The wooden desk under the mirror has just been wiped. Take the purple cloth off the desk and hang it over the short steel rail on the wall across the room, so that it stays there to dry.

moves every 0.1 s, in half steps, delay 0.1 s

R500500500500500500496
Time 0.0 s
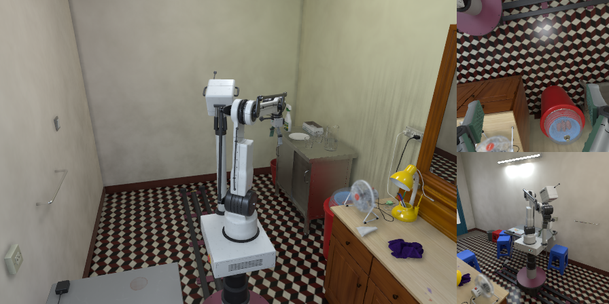C524 R569690710500600500477500597126e514610596

R505502496
R512508488500500500493
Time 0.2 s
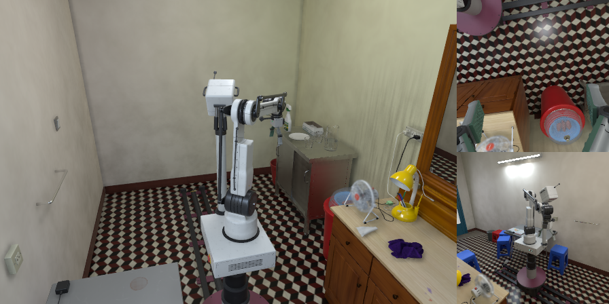C524 R570690710500600500477500597122e514610596

R529516471500498500500
R545526455500498500496
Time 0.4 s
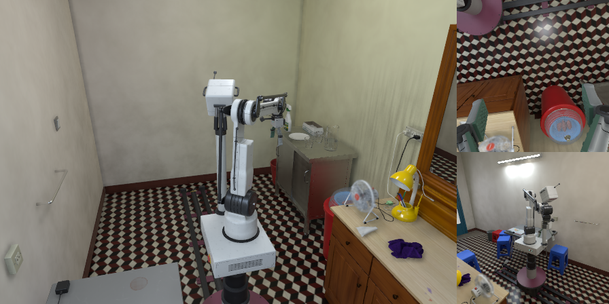C524 R572692707500600500477500597117e514610595

R563536436500498500500
R577544423500496500496
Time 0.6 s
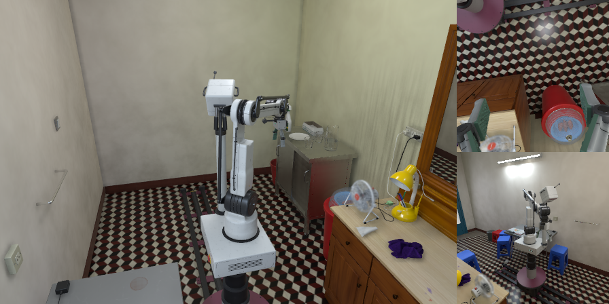C524 R578695701500600500476500597113e514610594

R584548415
R588552413500496500496
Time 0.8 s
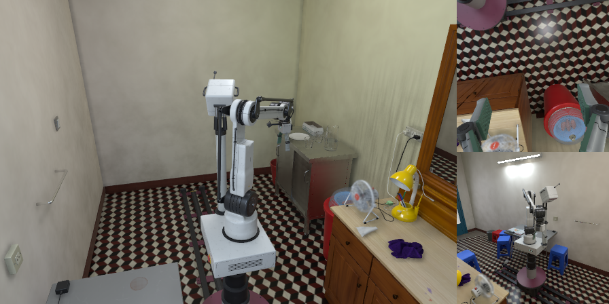C524 R585699694500600501475499597109e514610592

R589552410499496498500
R589552410499496498496
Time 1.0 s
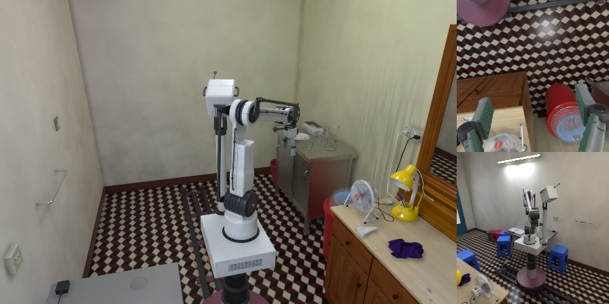C524 R591703688499600501474499597107e514610592

R589552410497496499500
R589552410497496499496
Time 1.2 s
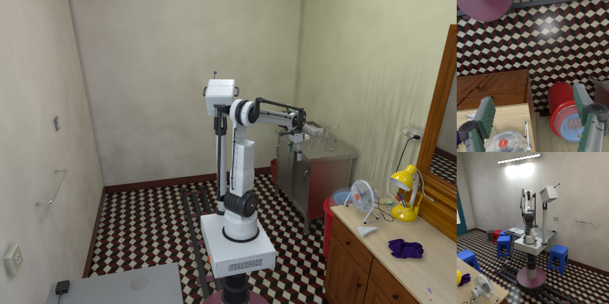C524 R600708679500600501472499596102e515610592

R589552410497496499500
R589550410499496498496
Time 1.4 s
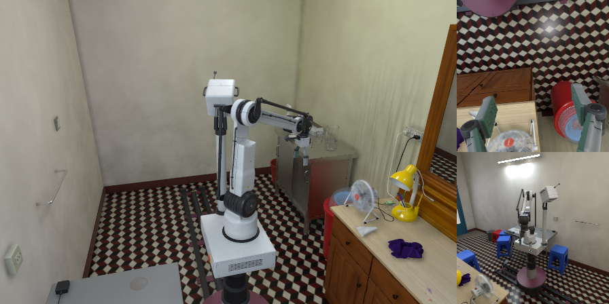C524 R606712673499600500472500596100e517610592

R589550410499496498500
R589552410499496498497
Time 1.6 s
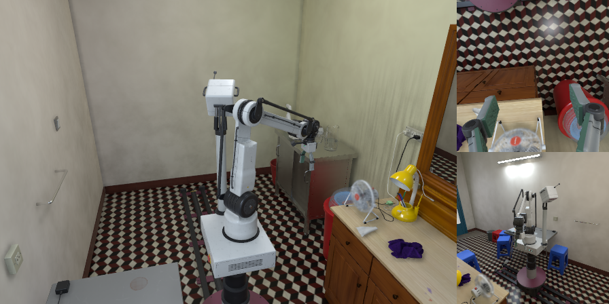C524 R616717663500600501470499595094e519610593

R589552412499496498500
R591552411499496498496
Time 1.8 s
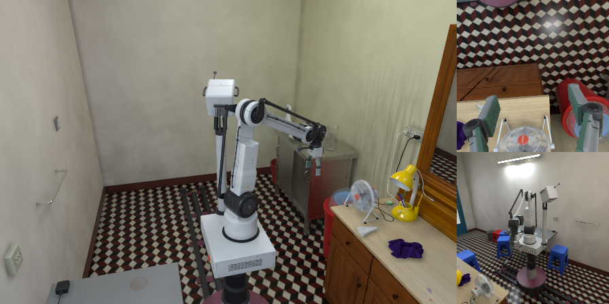C524 R621721657500600501469499595093e523611595

R589550410497496499500
R589550410497496499496
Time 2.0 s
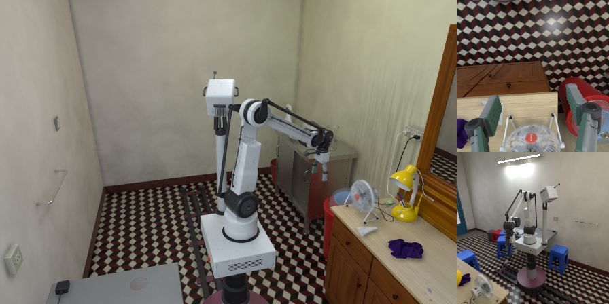C524 R631726648500600500468500595087e528611596

R589550410498496501500
R589552412500496500496
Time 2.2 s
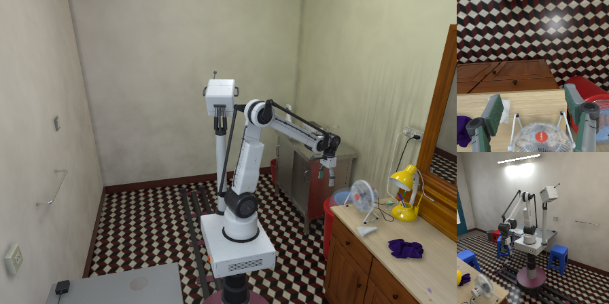C524 R637730642500600500467500594085e534613597

R591552411499496498500
R589552410499496498496
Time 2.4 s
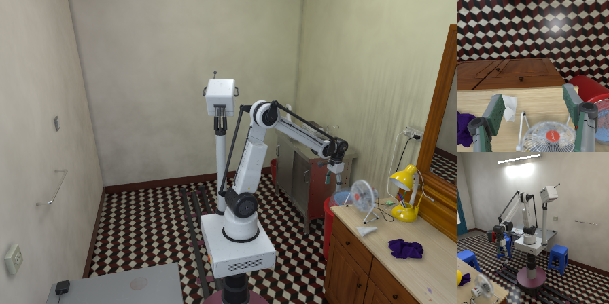C524 R646735632500600501465499594079e540614597

R589552410499496498500
R589552410497496499496
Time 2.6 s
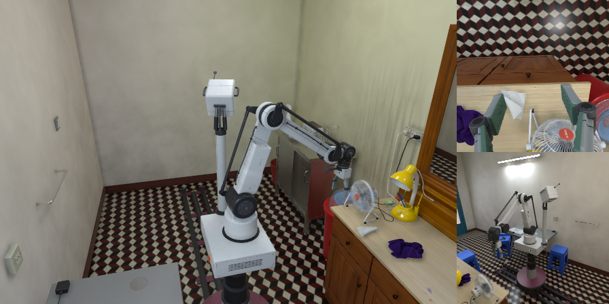C524 R652739626500600501465499594077e547617597

R589550410497496499500
R589550410497496499497
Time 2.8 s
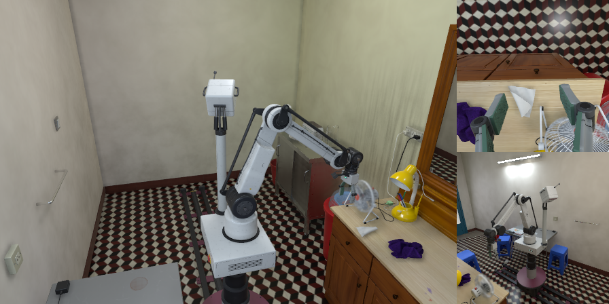C524 R660743619500600500463500593073e554619596

R589552410500496500500
R589552410500496500496
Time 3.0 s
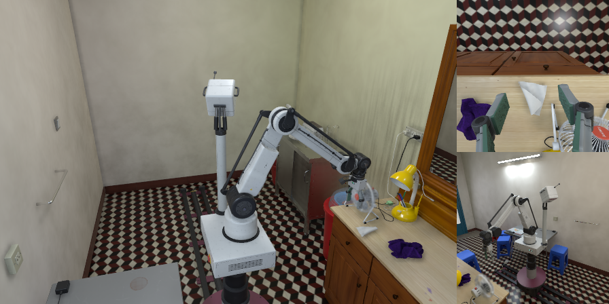C524 R669749609499600500462500592069e562623594

R589552412500496500500
R589552410499496498496
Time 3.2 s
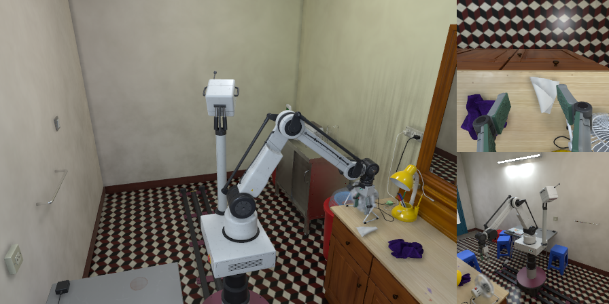C524 R675752603499600500461499592067e569627592

R589552410499496498500
R589552410499496498497
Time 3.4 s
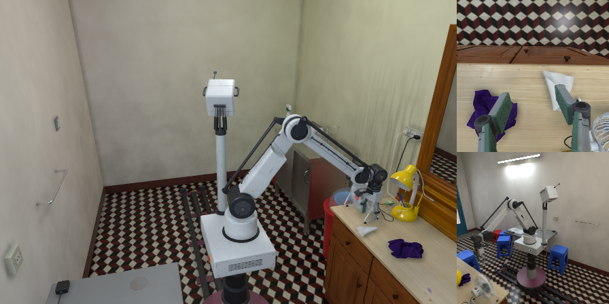C524 R683757595499600500460499592063e576632590

R589552410499496498500
R589552412499496498500
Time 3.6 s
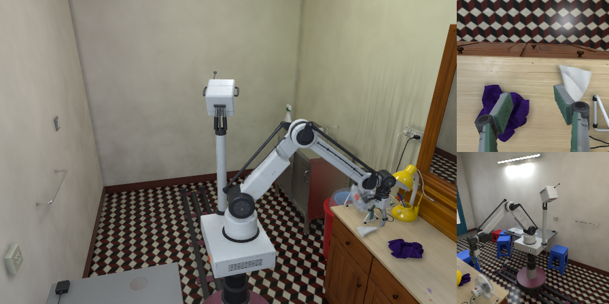C524 R690761588500600500459499591060e583637587

R583556417
R575562423499496498500
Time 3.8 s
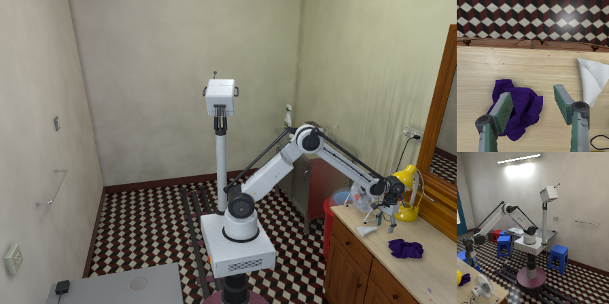C524 R699767579500600500458499591060e589643583

R563572436
R553582447
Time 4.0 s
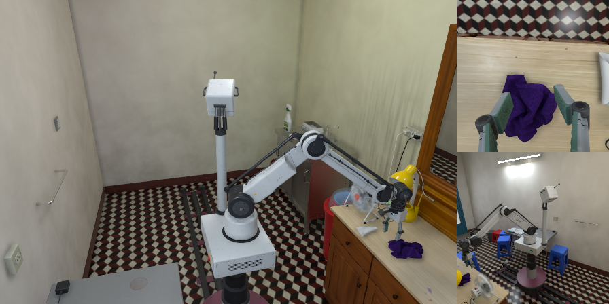C524 R703772574500600500457500590060e595649581

R541586459
R531584468
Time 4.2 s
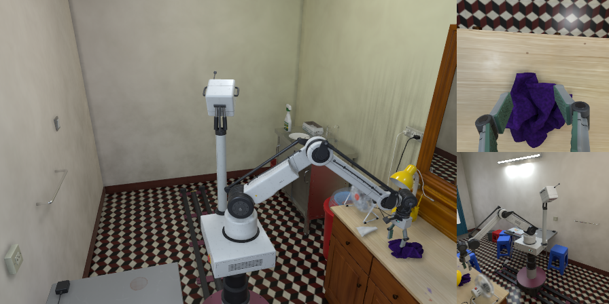C524 R707779570500600500457500590060e600656579

R522568476
R516550486
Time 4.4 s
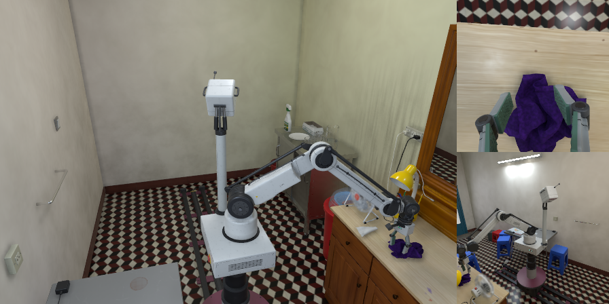C524 R710787567500600500457500590060e603661577

R509528491
R505514496
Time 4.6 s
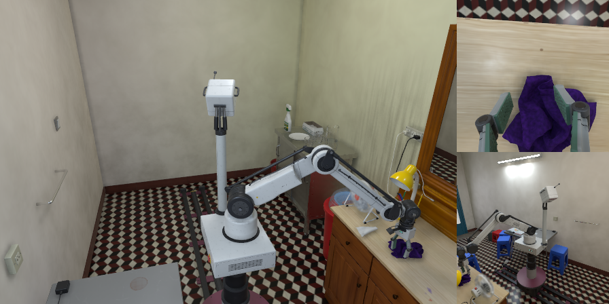C524 R711789567500600500457500590060e604663577

hold
hold
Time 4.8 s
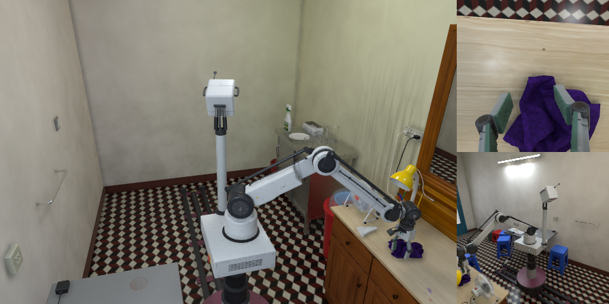C524 R711790567500600500457500590060e605664577

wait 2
R497504499
R497508497
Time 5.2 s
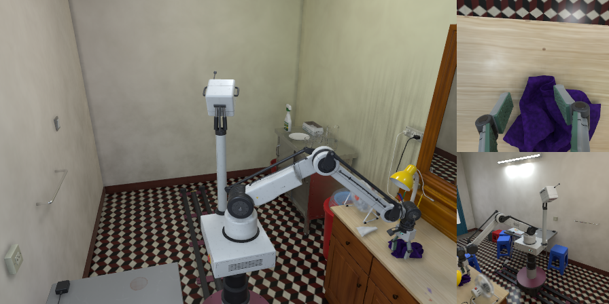C524 R711790567500600500457500590060e605664577

R496512495
R496514495
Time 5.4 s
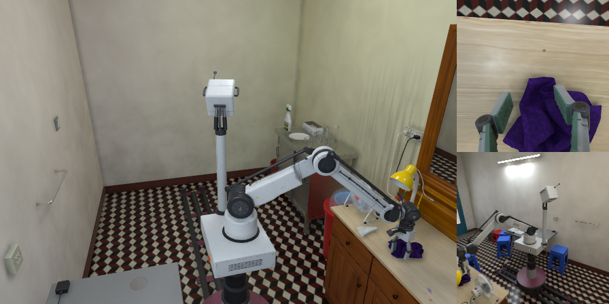C524 R710791566500600500457500590060e605664577

R497514497
R497514497
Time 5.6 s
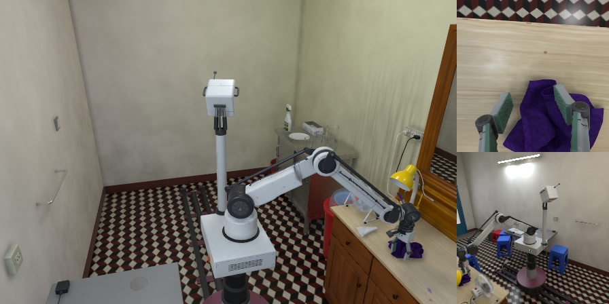C524 R710792566500600500457500590060e605664576

R497514497
R499514498
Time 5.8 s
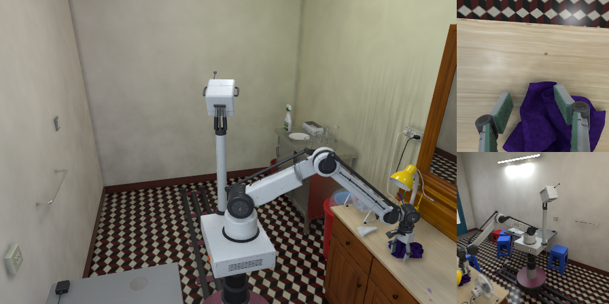C524 R710793566500600500457500590060e606665576

R500514500
R500514500
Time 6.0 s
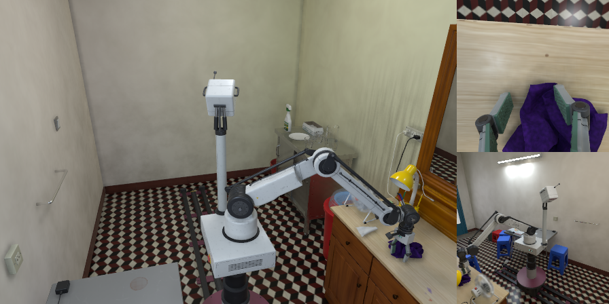C524 R710794566500600500457500590060e606666576

R500500500
hold
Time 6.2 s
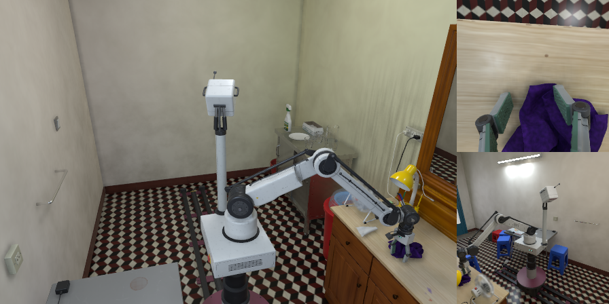C524 R710794566500600501457500590059e606666576

hold
hold
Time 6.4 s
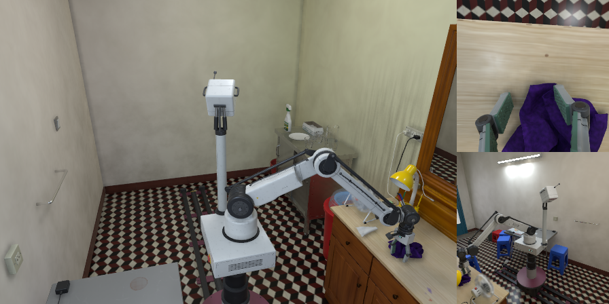C524 R710794566500600500457500590060e606666576

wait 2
R500502500500500500460
R500502500498500501460
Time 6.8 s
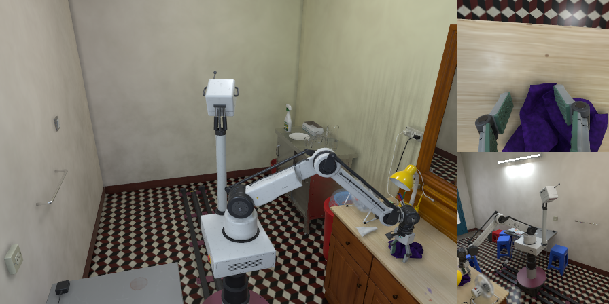C524 R710794566500600500457500590060e606666576

R500502500498500501460
R502502499500500500460
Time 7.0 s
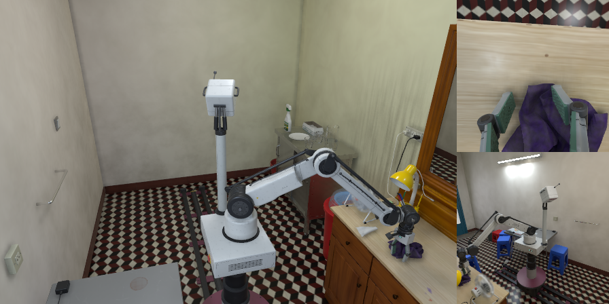C524 R710794566500600500457500590042e606666576

R502502499500500500490
R502502499500500500490
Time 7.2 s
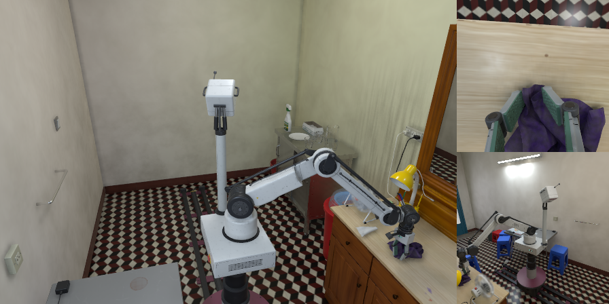C524 R710794566500600500457500590014e606666576

R500500500500500500492
R500500500500500500490
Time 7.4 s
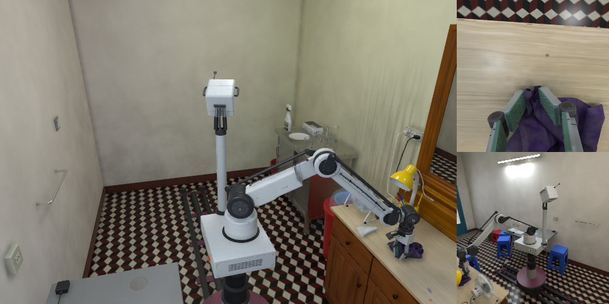C524 R710794566500600500457500590025e606666576

R500502500500500500490
R500502500500500500490
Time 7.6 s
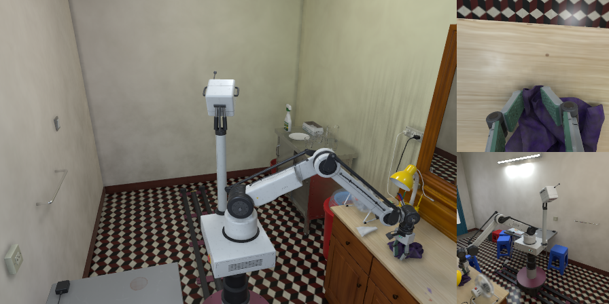C524 R710794566500600500457500590021e606666576

R500502500500500500492
R500500500500500500492
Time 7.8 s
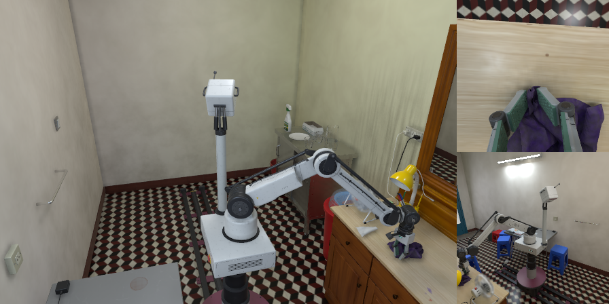C524 R710794566500600500457500590013e606666576

R500500500500500500495
hold
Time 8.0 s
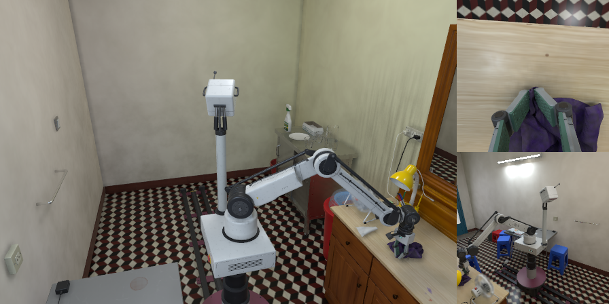C524 R710794566500600500457500590006e606666576

hold
hold
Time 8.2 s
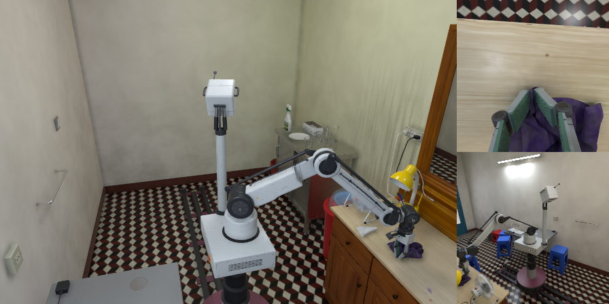C524 R710794566500600500457500590006e606666576

R500492500499502498500
R500482500499504498500
R500462500500506496500
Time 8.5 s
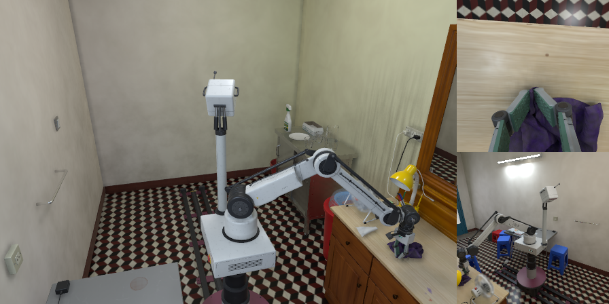C524 R710794566501600500457500590006e605665576

R500444500502510490500
R500422500502514486500
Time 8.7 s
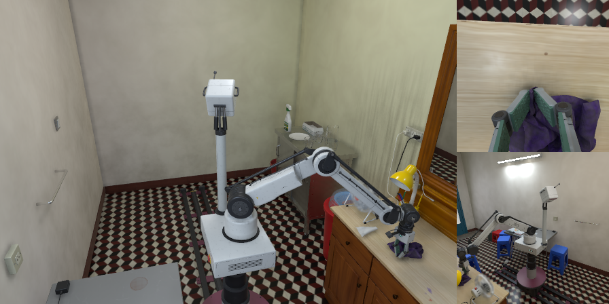C524 R710790566502600500459501591006e603662576

R502402499503518483500
R503386501504520480500
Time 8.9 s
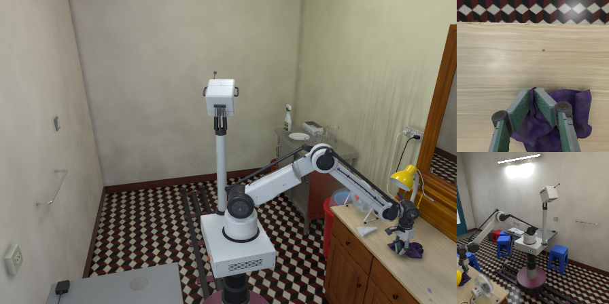C524 R710781566508600501464502593006e599655577

R502372499503522479500
R502366499505524478500
